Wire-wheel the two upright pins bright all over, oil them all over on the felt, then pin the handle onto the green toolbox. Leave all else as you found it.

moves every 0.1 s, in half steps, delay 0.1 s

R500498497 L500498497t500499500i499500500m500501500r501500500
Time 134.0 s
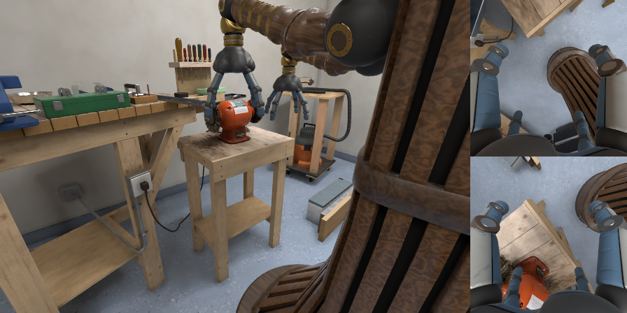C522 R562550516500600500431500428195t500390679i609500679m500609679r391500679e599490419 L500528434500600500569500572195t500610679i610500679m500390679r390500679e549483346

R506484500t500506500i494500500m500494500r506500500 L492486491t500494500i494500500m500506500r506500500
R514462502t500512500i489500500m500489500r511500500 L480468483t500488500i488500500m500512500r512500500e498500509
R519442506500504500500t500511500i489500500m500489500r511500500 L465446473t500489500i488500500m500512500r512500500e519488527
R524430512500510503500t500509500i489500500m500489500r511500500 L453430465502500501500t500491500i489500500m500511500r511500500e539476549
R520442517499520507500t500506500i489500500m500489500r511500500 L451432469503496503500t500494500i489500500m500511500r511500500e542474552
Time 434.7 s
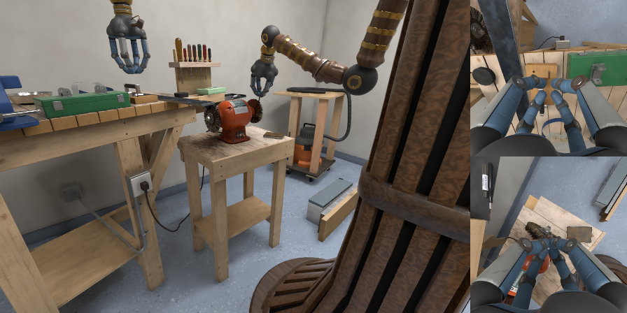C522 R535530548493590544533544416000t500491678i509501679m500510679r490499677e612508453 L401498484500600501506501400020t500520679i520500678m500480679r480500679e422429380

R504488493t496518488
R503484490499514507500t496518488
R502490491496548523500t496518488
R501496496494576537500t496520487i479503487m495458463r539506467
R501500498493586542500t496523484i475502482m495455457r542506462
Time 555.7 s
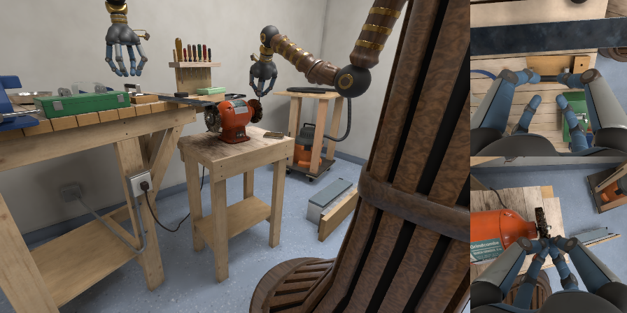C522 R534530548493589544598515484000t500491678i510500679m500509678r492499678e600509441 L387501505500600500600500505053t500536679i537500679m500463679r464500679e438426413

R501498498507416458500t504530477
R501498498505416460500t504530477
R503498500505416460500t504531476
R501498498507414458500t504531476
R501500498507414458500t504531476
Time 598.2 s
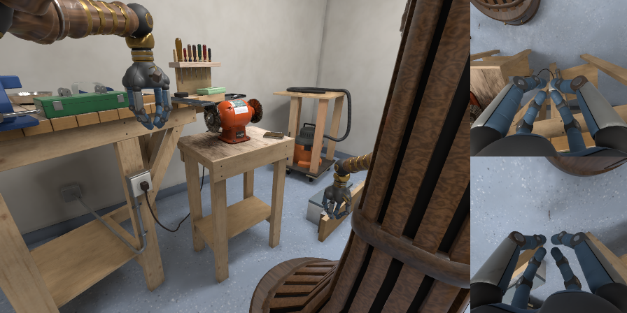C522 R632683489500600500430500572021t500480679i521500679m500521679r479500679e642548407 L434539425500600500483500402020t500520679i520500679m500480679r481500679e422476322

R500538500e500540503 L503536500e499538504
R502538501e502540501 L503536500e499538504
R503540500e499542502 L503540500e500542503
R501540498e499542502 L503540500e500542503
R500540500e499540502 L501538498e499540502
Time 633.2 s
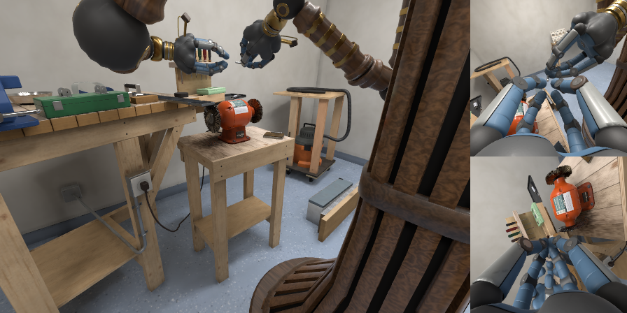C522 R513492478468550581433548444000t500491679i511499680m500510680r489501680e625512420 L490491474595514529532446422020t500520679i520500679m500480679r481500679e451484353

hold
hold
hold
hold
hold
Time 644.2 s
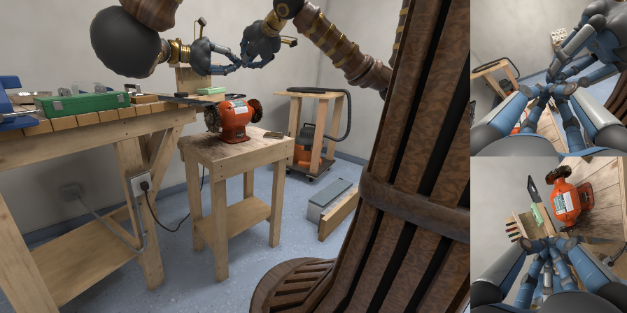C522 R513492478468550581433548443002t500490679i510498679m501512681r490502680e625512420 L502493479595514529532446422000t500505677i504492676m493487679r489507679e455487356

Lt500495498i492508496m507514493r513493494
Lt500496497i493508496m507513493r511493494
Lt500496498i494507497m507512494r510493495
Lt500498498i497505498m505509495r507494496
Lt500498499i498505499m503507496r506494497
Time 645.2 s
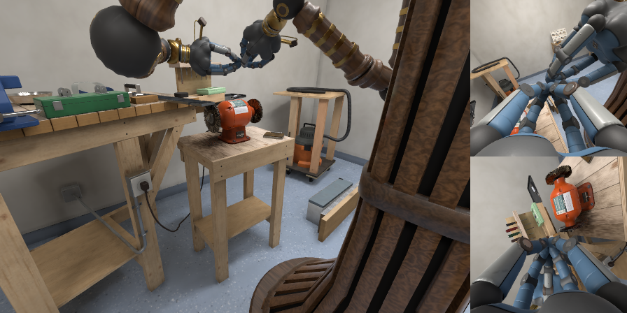C522 R513492478468550581433548444001t500490679i509498680m501511681r490502680e625512420 L502493479595514529532446422001t500508679i506497678m499487680r488505680e455487356

Lt500499499m501504498
Rt500505498r508498496 Lr505495498
Rm499490495 Lt500498499
hold
Ri493501496 Lt500499500m499503499r503497499
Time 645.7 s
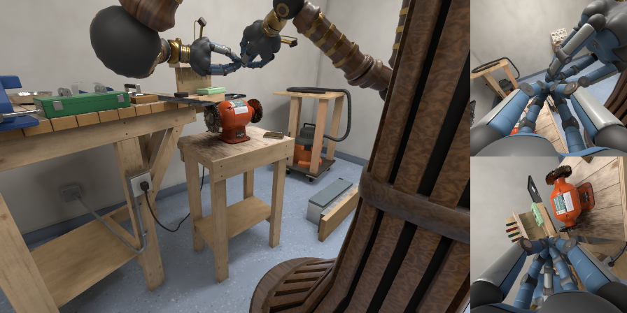C522 R513492478468550581433548444001t500491680i509499680m501511681r490502680e625512420 L502493479595514529532446422001t500508679i508499679m501487680r488504680e455487356

Rt500505497 Li499500500m500501500r501499500
Rr509498495 Lt500501500i501500500m500499500r499500500
Lt500501500i501500500r498500500
Lt500503500i502500500m500498500r497500500
Lt500503500i503500500m500497500r497500500
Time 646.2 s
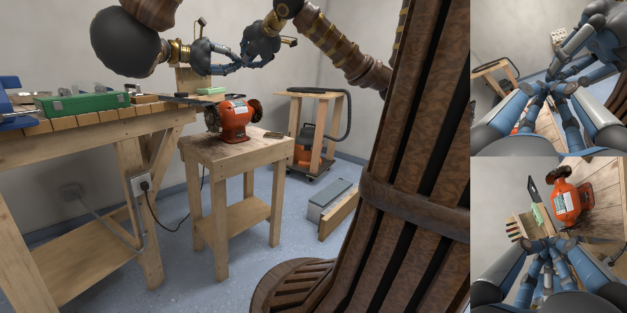C522 R513492478468550581433548444001t500490679i509499680m501511681r490502680e625512420 L502493479595514529532446422004t500510679i509498679m501486680r486504680e455487356

Rm499489494 Lt500506499i507501499m500495499r496498499
Ri492501495 Li507501500m499498499r497497499
Lt500504500m499500499r499496499
hold
Li501501500
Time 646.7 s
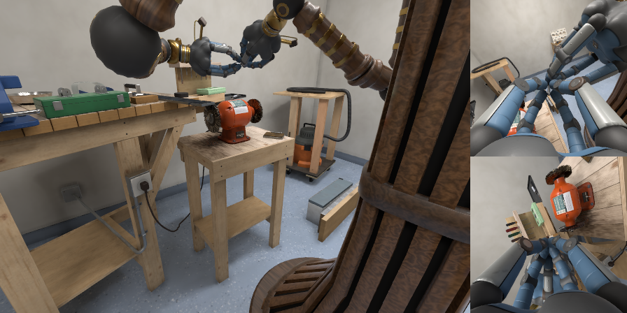C522 R513492478468550581433548444001t500490679i510499679m501511681r490502680e625512420 L502493479595514529532446422013t500516679i517499679m500483679r482501679e455487356

hold
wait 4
L503500500500500497500
L503502500500502494500
L503504500502502491500
L502506501503502490500
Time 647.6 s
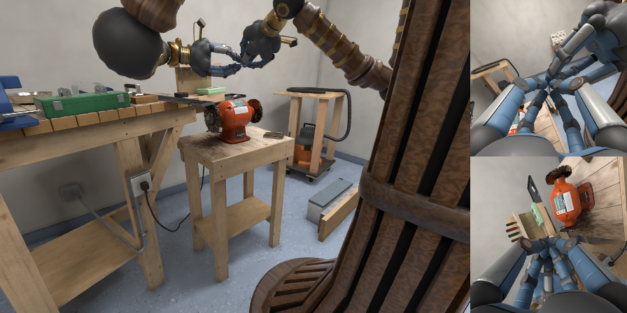C522 R513492478468550581433548444001t500490679i510499679m501511681r490502680e625512420 L502493479595511528530445422013t500516679i517500679m500483679r483500679e455487357

L503504500503502490500
L503502500502502494500
hold
hold
L503498500500500500500t500497500i497500500m500502500r504500500
Lt500495500i495500500m500505500r506500500
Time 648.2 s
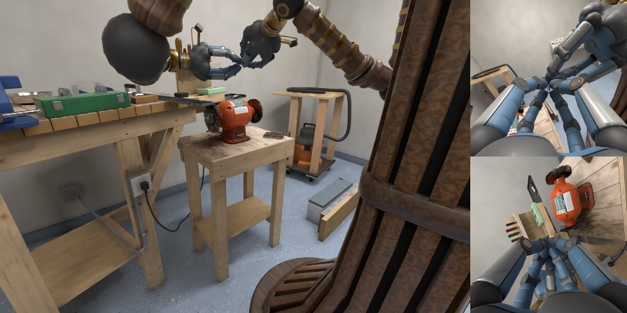C522 R513492478468550581433548444001t500490679i510499679m501511681r490502680e625512420 L502494479596505527525446420013t500516679i517500679m500483679r483500679e458489358

Lt500495500
Lt500495500i495500500m500505500r507500499
Lt500494500i494500500m500505500r507500499
Lt500499500m500506500r502500499
Lt500497499m500505499r503500499
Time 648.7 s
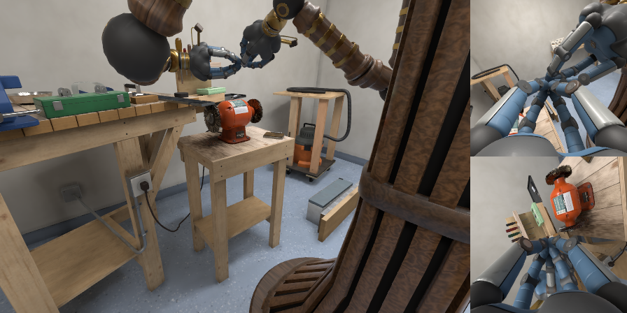C522 R513492478468550581433548444001t500490679i510498679m500511681r490502680e625512420 L502494479596504527525445420004t500511680i513500680m500488680r488500680e458489358

Lt500495497i494500496m500506496r508500496
Li495500496
hold
Lt500495497r507500496
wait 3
Lt500498499i498500499m500503499r503500499
Lt500500501i500500501m500500501r501500500
Lt500501500i501500500m500499500r499500500
Lt500502499i502500499m500498499r499500499
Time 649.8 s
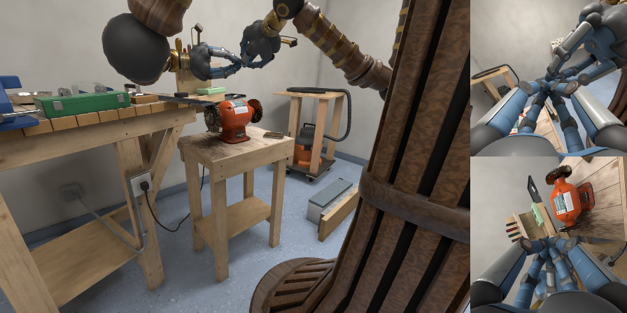C522 R513492478468550581433548444001t500490679i510498679m500511681r490501680e625512420 L502494479596504527525445420003t500511680i511500680m500488680r488500681e458489358

Lt500502499i502500499m500498499r498500499
Lt500503500i503500500m500497500r497500500
Lt500505500i505500500m500495500r494500499
Lm500497500r496500500
Lt500502499r498500499
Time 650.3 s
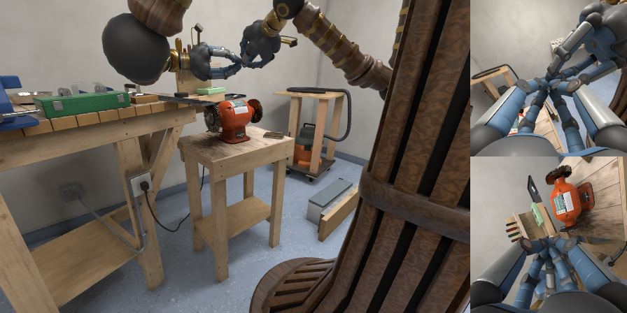C522 R513492478468550581433548444001t500490679i510498679m501511681r490502680e625512420 L502494479596504527525445420010t500515680i514500679m500485679r485500680e458489358

Li501500500
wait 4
L501500498
L498500499
L497500497
hold
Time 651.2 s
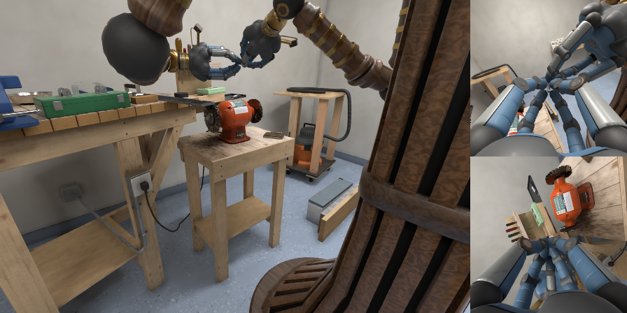C522 R513492478468550581433548444001t500490679i510498679m501511681r490502680e625512420 L501494479596504527525445420014t500517679i517500679m500483679r483500679e458489358

hold
Lt500497500i497500500m500504500r503500500
Lt500495500i495500500m500506500r505500500
Lt500495500i494500500m500506499
Lt500495500i494500500m500507499r505500500
Lt500495499i494500499m500507499r506500499
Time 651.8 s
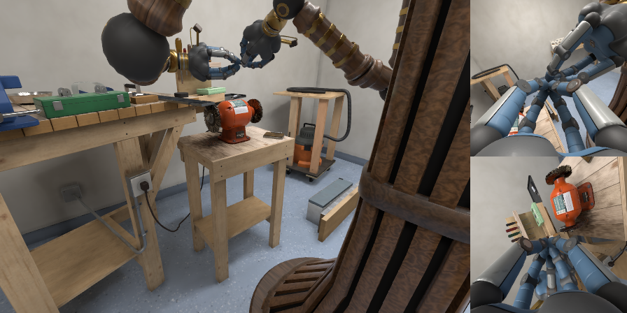C522 R513492478468550581433548444001t500490679i510498679m501511681r490502680e625512420 L501494479596504527525445420005t500513679i513500680m500488680r487500679e458488358

Lt500500499i493500499r506500499
Lt500497499i496500498m500504498r504500498
Ri492502496 Lt500495498i493500496m500506496r505500497
Lt500494498i494500496
Lt500495497
hold
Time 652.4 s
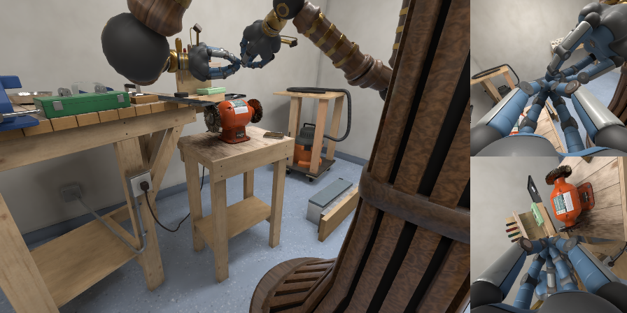C522 R513492478468550581433548444001t500490679i510498680m501511681r490502680e625512420 L501494479596504527525445420002t500511680i511500680m500490680r489500680e458488358

hold
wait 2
Rt500504497i493502496m499491495r508498495 Li493500496m501507496r506500497
Rt500500498i499502497m499497496r502498497 Lt500495497r506500496
Rt500495499i505502499m499503498r496498498
Rt500493500i507502499m499505498r494498499 Lm500507496
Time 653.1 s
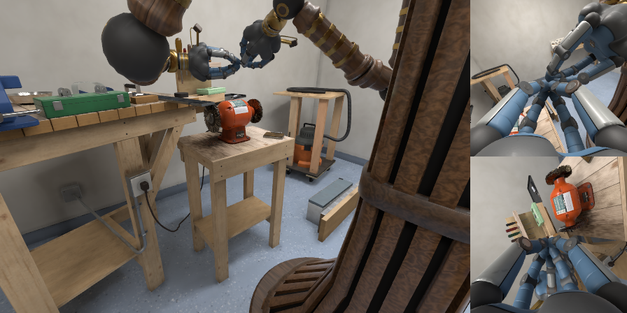C522 R513492478468550581433548444003t500490679i510499679m501512680r489502679e625512420 L501494479596504527525445420001t500511679i511500680m500490680r489500679e458488358

Ri506501501 Li492500496
Rm500503500
hold
Ri501500500
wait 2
R504498498
R505496494
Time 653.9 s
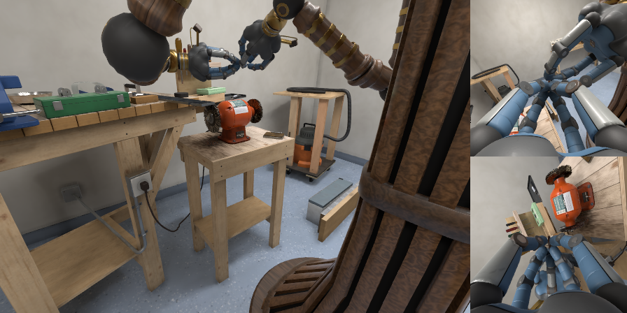C522 R513492478468550581433548444014t500483679i517500679m500516679r484500679e625512420 L501494479596504527525445420001t500511679i510500680m500490680r489500679e458488358

R510492488
R514488483
R524486478
R536484476
R540486481
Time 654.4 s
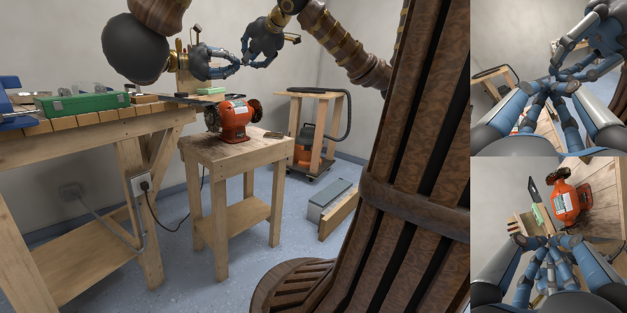C522 R516490474468550581433548443014t500483679i517500679m500516679r484500679e627512419 L501494479596504527525445420001t500511679i510500680m500490680r489500679e458488358

R533488486
R522492490
R510496495 L503498500
hold
hold
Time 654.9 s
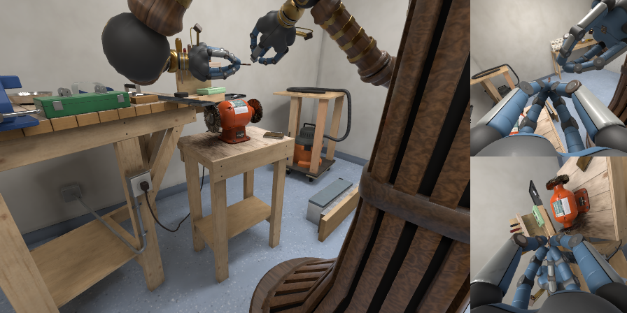C522 R523488471468550580433548443014t500483679i517500679m500516679r484500679e632511418 L501494479596504527525445420001t500511679i510500680m500490680r489500679e458488358

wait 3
R504498498 L504498498
hold
hold
Li492501495m501508495r505501497
hold
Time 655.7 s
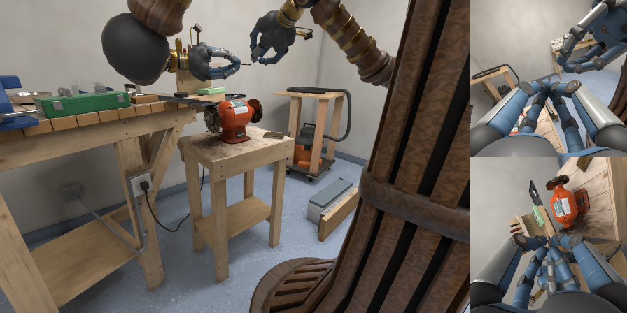C522 R523488471468550581433548444014t500483679i517500679m500516679r484500679e632511418 L501494479596505527525445420001t500511679i510500680m500490680r489500679e458489358

R503502500497502503500t500503500i497500500m500497500r503500500 Lt500493497i490501494m501510495r507501497
R502520510490508518500t500505500i495500500m500495500r505500500 Lt500489494i484500490m501516491r514500492
R502542520483514535500t500505500i495500500 Lt500485491i478500486m501521487r520500488
R502568531472520552500t500505500i494500500m500495500r506500500 Lm501522486
R503584539461526567500t500505500i494500500m500494500r506500500 Lt500485491
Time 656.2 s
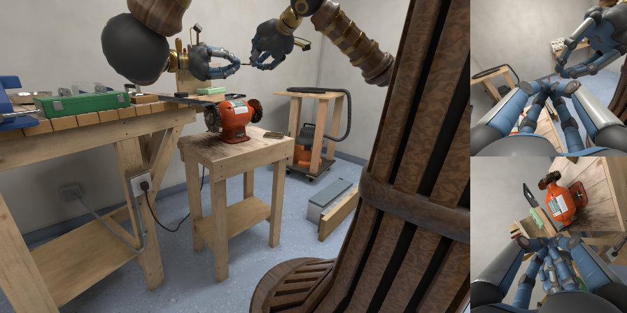C522 R522494474465551578421529446006t500487679i513500679m500513679r487500679e636510417 L501494479596504527525445420000t500510679i510500679m500490679r490500679e458489358

R502594544455530575500t500506499i493500499m500494499r506500499
R501600545451534576500t500504498i495500497m500495497r505500497
R502600547445534574500t500507496i491500495m500491495r509500495
R502600547442534571500i491500495r509500495
R501602548440536570500t500506497r509500496
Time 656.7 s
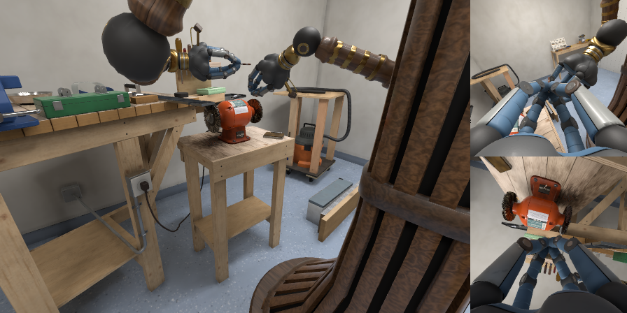C522 R521522486450556567416450479002t500489680i511500680m500511680r489500680e652506408 L502494479596505527525445420000t500510679i509500679m500491679r490500679e458489358

R500602547437536567500
R501600548434538565500
R501600548431538562500
R501600548429538558500m500492496
R501600548428536554500e473514529
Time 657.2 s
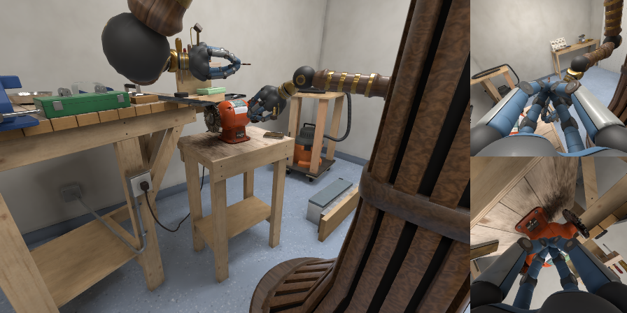C522 R520550499437558552465419547002t500489680i511500680m500511680r489500681e650505401 L502494479596505527525445420000t500510679i509500679m500491679r490500679e458489358

R500582540438530545500r508501496e476512535
R502560528454524532500t500505497i492501496e478510526
R503532515473514516500
R502510504m501492496
Rr507500496
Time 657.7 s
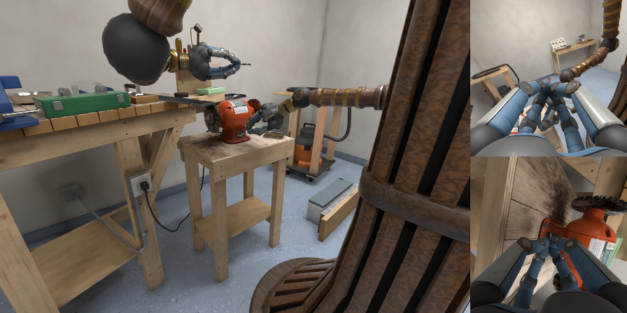C522 R520567507430557542502442582003t500489680i511500680m500511680r489500681e644508407 L502494479596505527525445420000t500510679i509500679m500491679r490500679e458489358

hold
Ri493500496m500493496
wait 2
R500498500r507501496 L501500498
Rt500504497
L501498498
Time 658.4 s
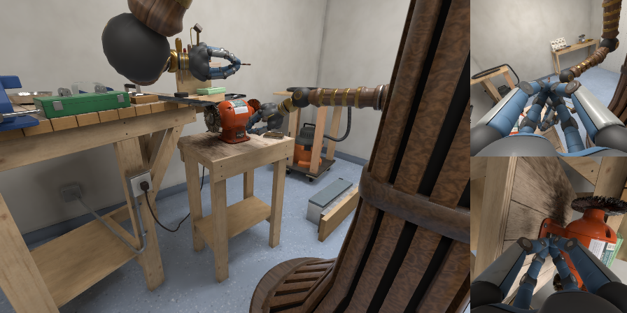C522 R519567507430558542501442582003t500489680i511500680m500511680r489500680e644508407 L501494479596505527525445420000t500510679i509500679m500491679r490500679e458489358

R501500498
Ri493500496
R497502500r506501496
R490508505m500494496
R481516510i494500496r506500496
R470524517i494499496
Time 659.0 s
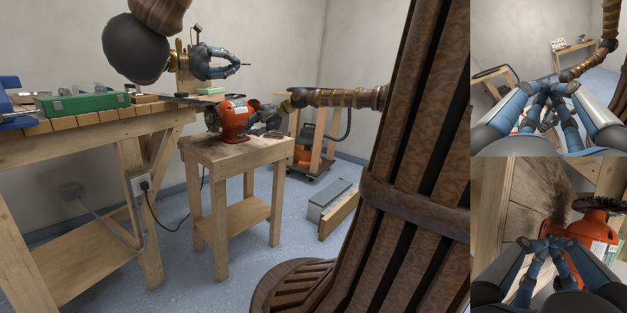C522 R518569508430557542501442582003t500489679i511500680m500511680r489500680e642508408 L501494479596505527525445420000t500510679i509500679m500491679r490500679e458489358

R465528520m501494497r506500497
R463530521t500504498i494500497m501494497
R468528522
R479522519
R493514515
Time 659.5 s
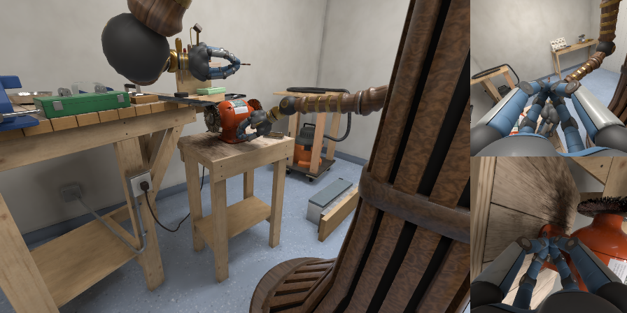C522 R508577514430557542501442582003t500489679i512500680m500511679r489500680e633511415 L501494479596505527525445420000t500510679i509500679m500491679r490500679e458489358

R507504514
R517498514
R520498517t500504497i494500497m500495497r505502497
R518496516t500504497r505503497
R512494510r505504497
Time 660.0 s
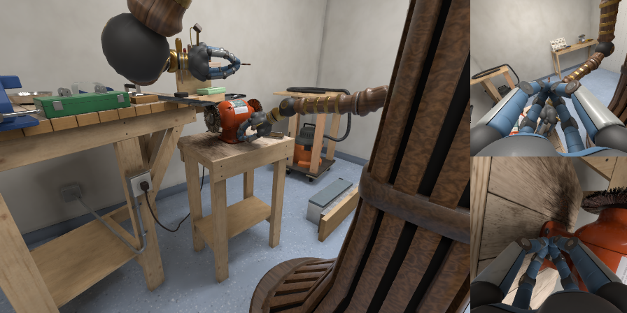C522 R510579517430558541501443582003t500488679i512499680m500510679r488498680e631511417 L501494479596504527525445420000t500510679i509500679m500491679r490500679e458489358

R513492498
R525480477i494500497
R535470462
R534474460t500503498i495500497
R522482471t500497500i501500500m500502500r498502500
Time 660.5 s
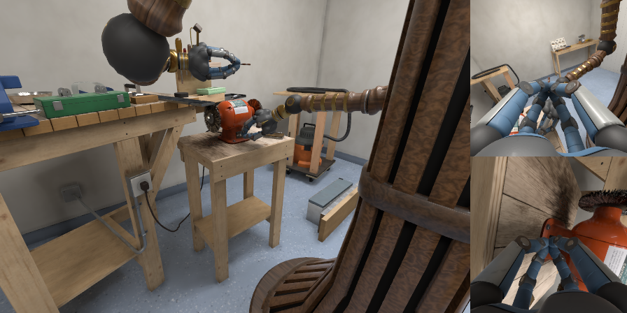C522 R515574512430558542501442582003t500488679i512499680m500511679r488500679e637510413 L501494479596504527525445420000t500510679i509500679m500491679r490500679e458489358

Rt500501500i498500500m500498500r501502500 Li479501487r518501489
R503498497t500501500
Rt500501499i497500499m500497499
Rt500502499m500497499
R501498498
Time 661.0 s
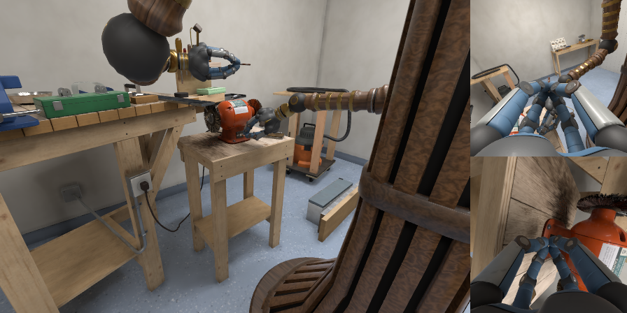C522 R517573510430558542501442582005t500487679i512499680m500512680r487501680e640509410 L501494479596504527525445420000t500510679i509500679m500491679r490500679e458489358

Rt500501500i497500499
Rt500501500r503501499
Ri497499499
Rt500502499
Rm500499498r501501499
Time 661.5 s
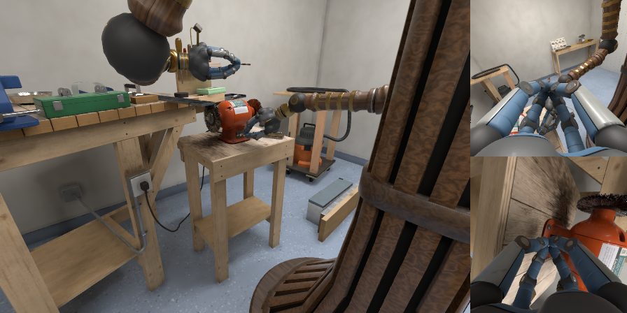C522 R517573510430558542501442582005t500487679i512499681m500512680r488501681e640509410 L501494479596505527525445420000t500510679i509500679m500491679r490500679e458489358

Ri496499498r500501499
Rm499500498
Rt500498498i497499497m499499498r501501498
Rt500500498i495499496m499495497r505501497
Ri495499496 Lt500484490r518500489
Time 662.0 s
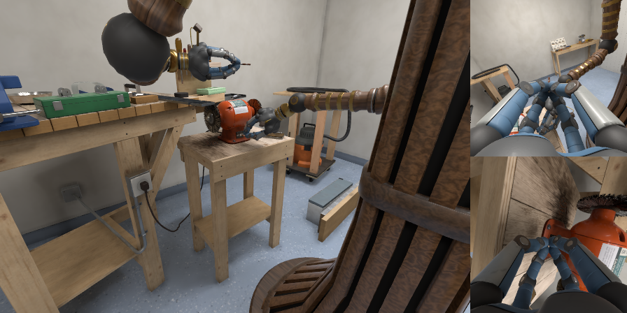C522 R517573510430558542501442582007t500486678i511499680m500513679r487501679e640509410 L501494479596505527525445420000t500510679i509500679m500491679r490500679e458489358

Rr504502498
hold
hold
Rr503502498
hold
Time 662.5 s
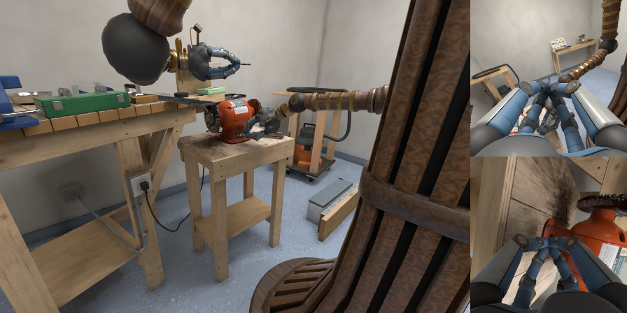C522 R517573510430558542501442582006t500486678i511498679m500512678r488501679e640509410 L501494479596505527525445420000t500510679i509500679m500491679r490500679e458489358

hold
hold
hold
Rm499497498
Rr503501498
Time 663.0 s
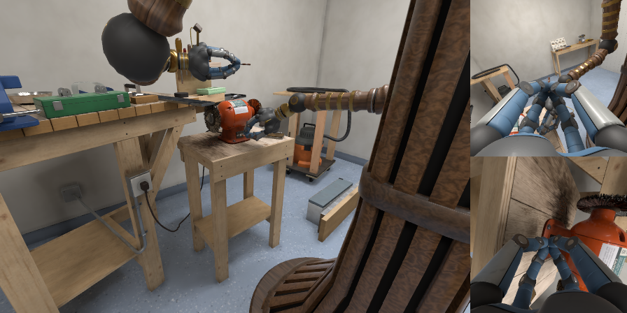C522 R517573510430558542501442582006t500486678i511498679m500512678r488501679e640509410 L501494479596505527525445420000t500510679i509500679m500491679r490500679e458489358

hold
hold
Rt500501499
hold
hold
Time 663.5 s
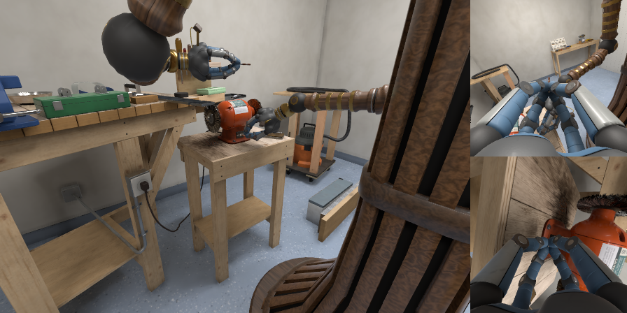C522 R517573510430558542501442582006t500486677i511498679m500512678r488501678e640509410 L501494479596505527525445420000t500510679i509500679m500491679r490500679e458489358

Rm500497498
hold
hold
hold
hold
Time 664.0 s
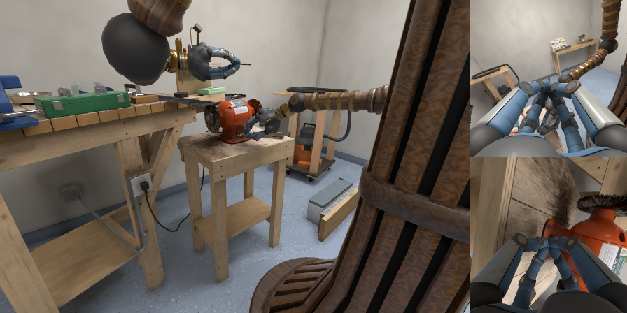C522 R517573510430558542501442582006t500486677i511498679m500512678r488501678e640509410 L501494479596505527525445420000t500510679i509500679m500491679r490500679e458489358

hold
Ri496500498
hold
hold
hold
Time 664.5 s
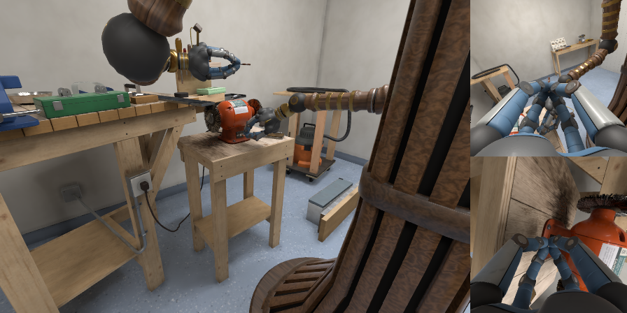C522 R517573510430558542501442582006t500486677i511498679m500512678r488501678e640509410 L501494479596505527525445420000t500510679i509500679m500491679r490500679e458489358

hold
hold
hold
hold
hold
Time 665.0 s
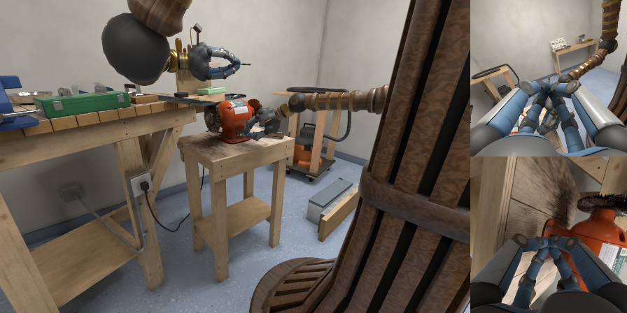C522 R517573510430558542501442582006t500486677i511498679m500512678r488501678e640509410 L501494479596505527525445420000t500510679i509500679m500491679r490500679e458489358

Lm500522486r517501490
hold
hold
hold
hold
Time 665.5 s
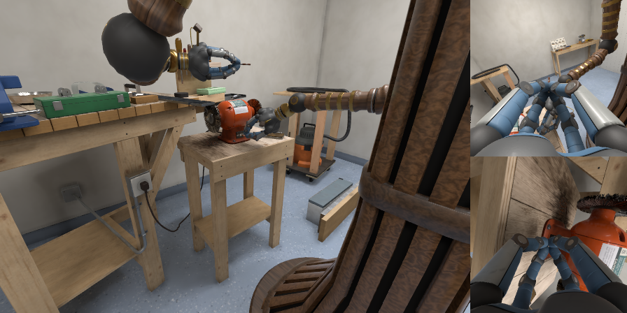C522 R517573510430558542501442582006t500486677i511498679m500512678r488501678e640509410 L501494479596505527525445420000t500510679i509500679m500491679r490500679e458489358

hold
hold
hold
hold
hold
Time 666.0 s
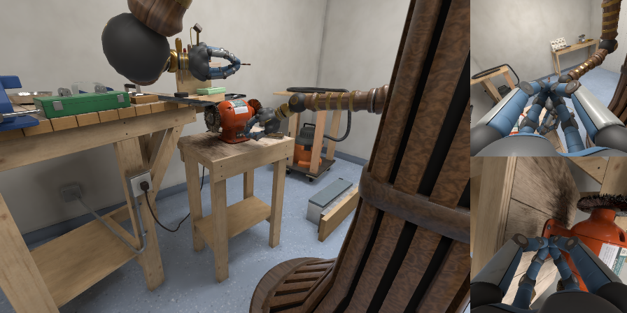C522 R517573510430558542501442582006t500486677i511498679m500512678r488501678e640509410 L501494479596505527525445420000t500510679i509500679m500491679r490500679e458489358

hold
hold
hold
hold
hold
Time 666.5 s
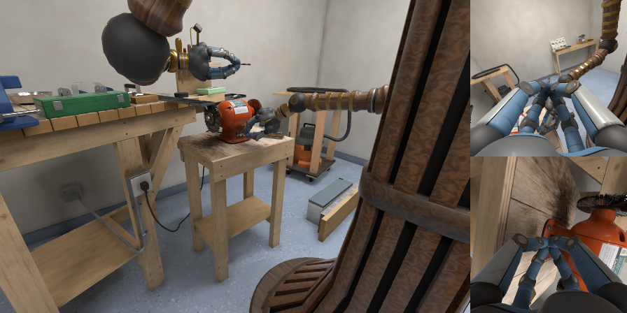C522 R517573510430558542501442582006t500486677i511498679m500512678r488501678e640509410 L501494479596505527525445420000t500510679i509500679m500491679r490500679e458489358

R511482496510486501500m499497499r502502499
R522462493520472501500t500497500i502500499m499502500r497502500
R530452489527466502500t500493501i508500500m499508501r491501501
R533446489531462503500t500491501i511500500m499510501r489501501
R533442489534460503500t500494501m500508501e580476547
